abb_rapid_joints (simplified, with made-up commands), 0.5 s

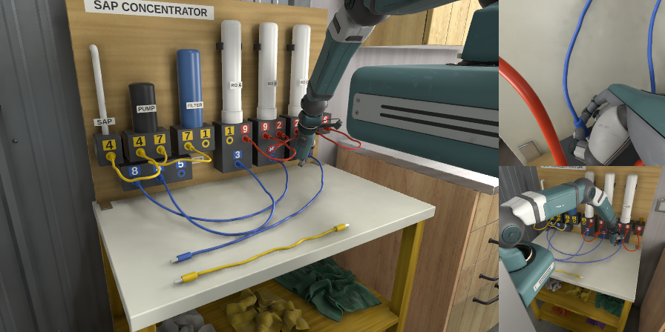R joints 19 82 57 14 -134, 729 -268 67, 55 -65 -52, -2 61 -79, 2, tips 18 35 106, 20 58 108, 7 45 63. Torso joints 877. Camera -136 478 404, 82 -48 -32, -51 -86 1
MoveAbsJ [19.1,81.6,57.4,13.8,-133.9], v10, fine, tool0;
g_MoveTo 1.5;
Set_thumb [18.4,34.7,105.5];
Set_index [19.6,57.6,107.6];
Set_middle [6.7,44.8,62.8];
Set_torso [876.8];

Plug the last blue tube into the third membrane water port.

MoveAbsJ [18.8,82.2,54.9,16.2,-133.2], v20, fine, tool0;
g_MoveTo 0.0;
Set_thumb [19.4,49.2,97.8];
Set_index [21.4,42.6,97.6];
Set_middle [6.6,44.8,62.9];
